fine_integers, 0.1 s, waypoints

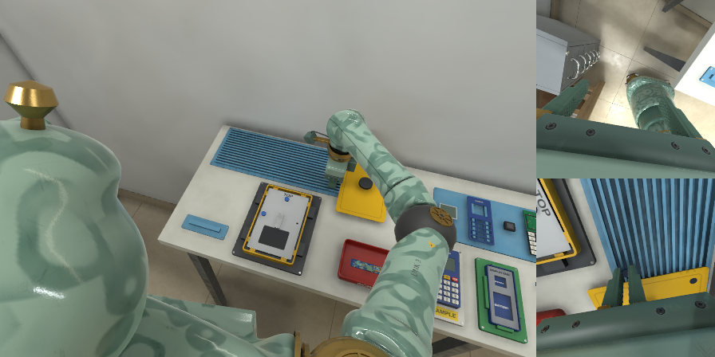R 589 -264 32, -1 0 -100, 98 -18 -1, 9. L 388 323 132, 0 0 -100, 0 -100 0, 110. Base. Camera 64 -167 751, 58 9 -81, 14 -99 -1
58908,-26386,3247,-24037,-20138,141,940,38844,32314,13180,-31410,-14,15,11000,0,0,0

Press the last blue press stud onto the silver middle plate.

52375,-22307,4900,-24121,-20080,180,38,38794,32270,13146,-31408,-14,5,11000,-39,3,-1
